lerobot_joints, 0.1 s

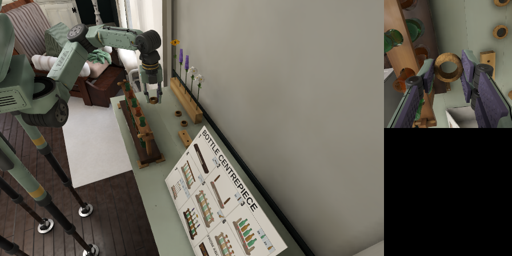R joints -62 109 68 115 -116 -100 41, 623 -2 206, 1 -1 -100, 99 -16 1, 35. Torso joints 604. Base. Camera 427 -748 781, 34 63 -70, 91 -41 6
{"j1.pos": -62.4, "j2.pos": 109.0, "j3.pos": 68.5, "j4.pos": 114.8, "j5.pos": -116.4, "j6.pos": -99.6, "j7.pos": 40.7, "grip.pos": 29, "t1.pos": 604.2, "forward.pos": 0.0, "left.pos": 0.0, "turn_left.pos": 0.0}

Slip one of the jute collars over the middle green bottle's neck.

{"j1.pos": -69.7, "j2.pos": 109.9, "j3.pos": 63.7, "j4.pos": 117.4, "j5.pos": -120.4, "j6.pos": -102.1, "j7.pos": 37.9, "grip.pos": 21, "t1.pos": 603.8, "forward.pos": -0.2, "left.pos": 0.0, "turn_left.pos": 0.0}
